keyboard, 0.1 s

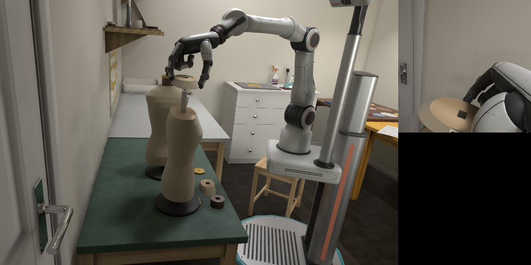R -30 143 959, -12 89 -45, -96 -21 -17, 50, tips 22 18 177, 21 114 178, 9 64 89, -14 61 79, -31 59 73. Base. Camera 608, 3 32 95, 100 -8 0

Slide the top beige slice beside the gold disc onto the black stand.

> f2 x15
